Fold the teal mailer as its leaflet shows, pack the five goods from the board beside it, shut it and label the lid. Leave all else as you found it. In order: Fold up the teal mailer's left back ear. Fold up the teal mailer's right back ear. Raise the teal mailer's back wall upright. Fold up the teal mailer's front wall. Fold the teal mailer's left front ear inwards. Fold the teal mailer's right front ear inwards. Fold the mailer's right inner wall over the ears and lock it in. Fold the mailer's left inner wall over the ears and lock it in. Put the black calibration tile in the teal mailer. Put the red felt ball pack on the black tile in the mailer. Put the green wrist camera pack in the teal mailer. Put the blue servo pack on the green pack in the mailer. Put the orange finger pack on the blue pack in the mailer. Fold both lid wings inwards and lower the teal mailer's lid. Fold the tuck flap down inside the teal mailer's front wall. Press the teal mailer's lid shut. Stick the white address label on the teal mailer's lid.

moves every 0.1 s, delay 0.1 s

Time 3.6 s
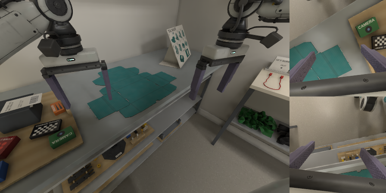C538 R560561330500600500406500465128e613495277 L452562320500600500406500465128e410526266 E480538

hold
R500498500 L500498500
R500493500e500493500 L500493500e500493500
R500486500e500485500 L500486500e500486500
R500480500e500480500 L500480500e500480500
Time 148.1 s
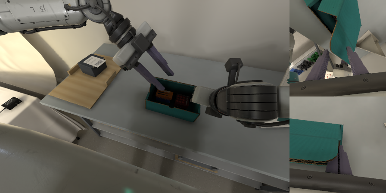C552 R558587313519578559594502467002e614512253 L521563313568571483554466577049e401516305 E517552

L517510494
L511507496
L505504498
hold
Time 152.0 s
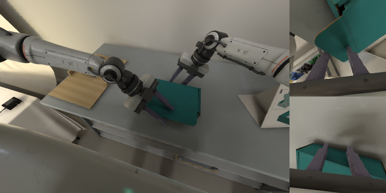C552 R541607352468594511589534470051e589532275 L524594299569571484554465577049e406525309 E517552

hold
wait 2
L501501502498498500500
L502501505497497500500
L502503506500500500500
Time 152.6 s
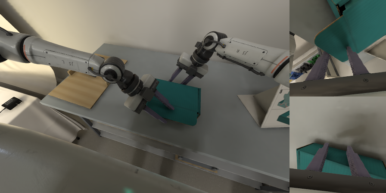C552 R541607352467594511589534470051e589532275 L525594299569570484552467579050e406525309 E517552

L501505505504504499500
L501507503508508498500
L501508502511511498500
L501507501513513497500
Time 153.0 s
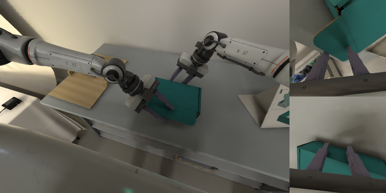C552 R541607353468594511589534470051e589532275 L525597301569570483558460571050e406527310 E517552

R499501498 L500507501514513497500
L500508502514513497500
L500508502513513497500
L500508504513513496500
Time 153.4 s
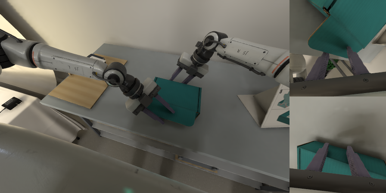C552 R541607353468594512589534469051e589532275 L525600300569571483568446550050e407529310 E517552

L501508505514513496500
L501505506513512497500
L502500506512511497500
L503490508509507498500
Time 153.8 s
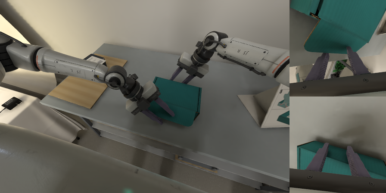C552 R542606353468594512589534469051e589532275 L525603300568571482573437527051e407532310 E517552

L503480511506504498500
Re500501500 L504474513e499487500
L504475513502500499500
L505477514503501499500
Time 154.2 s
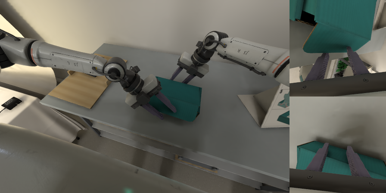C552 R542606353468594513589534469051e589532275 L525595302569570482573434519051e406529310 E517552

L505480517506504499500
L506487520508507498500
L506494522508507498500
L505499518501500500500
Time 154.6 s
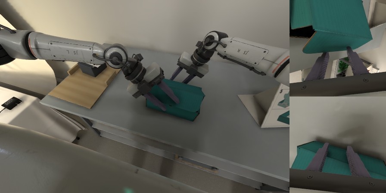C552 R542606353468594512589534469051e589532275 L528588308569570483572431508050e407527310 E517552

L503502512493492502500
L502505506490488503500
L501509503491488503500
L499512500494492502500
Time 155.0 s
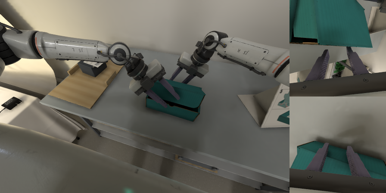C552 R541606353468594512589534469051e589532275 L529589311569570483572434521049e409528311 E517552

L497515498497496502500
L497516497
L497516496
L497514496
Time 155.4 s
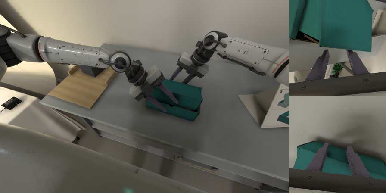C552 R541606353468594512589534469051e589532275 L528595309569570483572436527049e409529311 E517552

L497509497500498500500
L498505499
hold
hold
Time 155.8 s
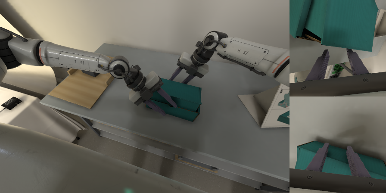C552 R541606353467594512589535470051e589532275 L527598308569570484571436527050e409531311 E517552

hold
R500497502
R502492506 L499500500500500501496
R503479508 L494499496
R503468507500499500488 L488496491500500499490
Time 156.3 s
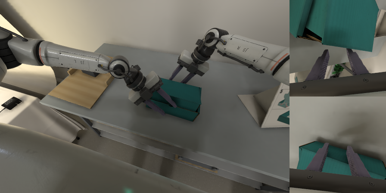C552 R542604354467594511589534470051e587531276 L527598308569571483572436527049e409530311 E517552

R502461504 L474491493504501496500
R500460499500500499475 L461488499508503493485
R498467487501501498500 L453486506510504490500
R497478475502501497477 L451485510511504488500
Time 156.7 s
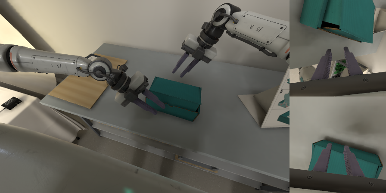C552 R542587355468594511589534470026e586524276 L514594306574566487567429520034e395531303 E517552

R497487464503502496500 L454484515512503487500
R495492458503502495489 L458485522512501486500
R494495456503502495500 L464486529510493484500
R494496457502502495500 L469487535508486482496
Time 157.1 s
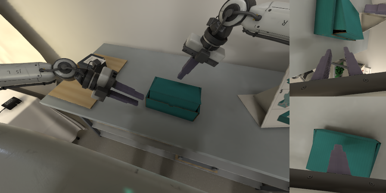C552 R540582339475595517591529469000e600515268 L494587314586551497551414506034e375534281 E517552

R496498464501501496500 L475490536507484484500
R497501473501501497500 L480492535506485486500
R497503478501501497500 L483492533505486486500
R497505484 L483492533505486486500
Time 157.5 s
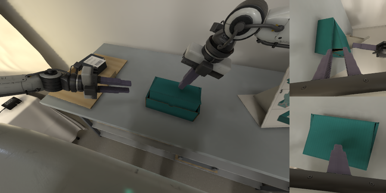C552 R539581325481596521591525468000e606509261 L484583329593529521528404506030e369533269 E517552

R498508490e502498498 L483492532505486487500
R499511493 L483492532505485487500
R499513495 L479493534506481488500
R499516496 L474494537505477490500
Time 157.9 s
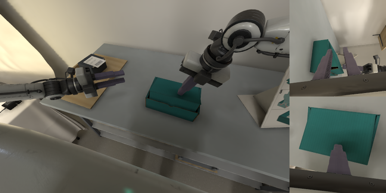C552 R538585320482596521592524468000e608509259 L476580343590508543508400503030e369534269 E517552

R499516496 L472497535504474494500
R499516496 L471502531502472497500
R499516497 L470504527500471499500
R499516497 L467505529500468500500
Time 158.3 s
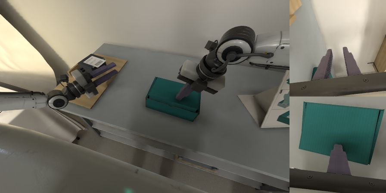C552 R537592319482596522592524468000e608512260 L464580357567499574499400500030e370536270 E517552

R499514498 L465506531500466500500
R500512499 L464507531499466500500
R500509499 L466506529499468500500e519519528
L472505524500472501500e520518528
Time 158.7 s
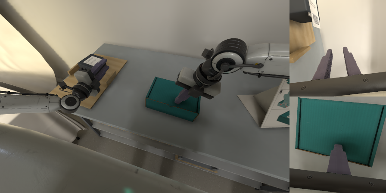C552 R537597318482596522592524468000e608514261 L449582370525500597499400500030e373542276 E517552

L479503519500478501500
L486502513500485500500
L492500508501491499500
hold
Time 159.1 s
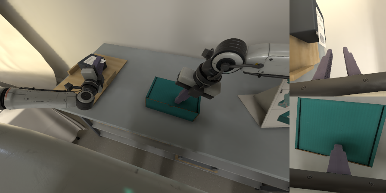C552 R537597318482596522592524468000e608514261 L440584378496500600500400500030e381548285 E517552

L499499501500499500500
hold
hold
hold
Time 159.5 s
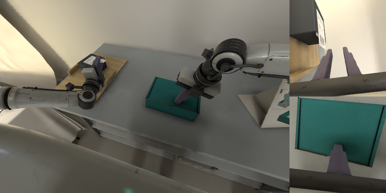C552 R537597318482596522592524468000e608514261 L440584378494500600500400500030e382549286 E517552

L500506501
L500512503
L499520506
L498525508
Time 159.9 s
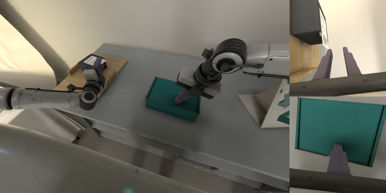C552 R537597318482596522592524468000e608514261 L440587379494500600500400500030e382550287 E517552

L496521512
L495513515
L495505517
L495502517
